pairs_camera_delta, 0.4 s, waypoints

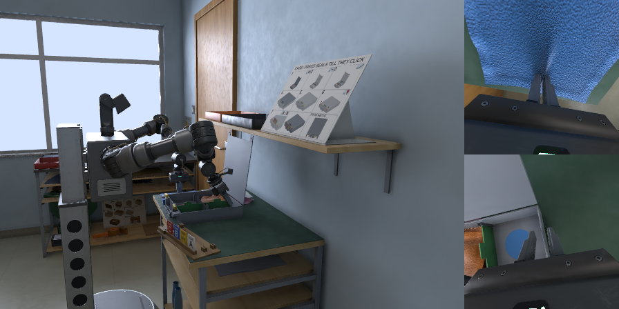R -15 230 1643, 49 80 34, 37 16 -91, 24. L -321 231 2053, -1 98 17, -94 5 -35, 6. Base. Camera 1381, 1 -99 -17

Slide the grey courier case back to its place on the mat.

R: position x=+1 y=+9 z=+3 rotation rx=+0.0 ry=+0.1 rz=+0.0 | L: position x=+0 y=+4 z=+2 rotation rx=+0.0 ry=-0.1 rz=+0.1 grip=+1
